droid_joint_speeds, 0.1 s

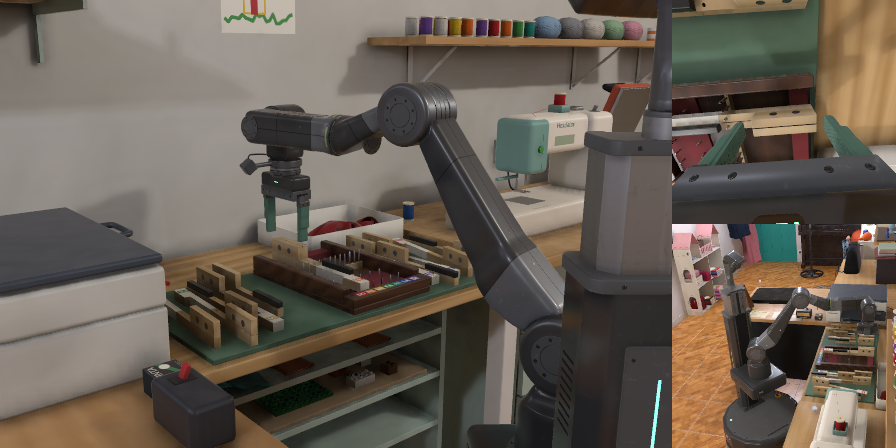R joints -50 47 42 0 91 -81, 524 452 107, 0 0 -100, 76 65 0, 99. Torso joints 226. Base. Camera -905 351 469, 97 0 -24, 0 -100 0

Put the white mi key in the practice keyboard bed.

[-0.31, 0.07, -0.14, 0.00, 0.07, 0.31, 0.06, 0.000, 0.000, 0.000, 0.00]
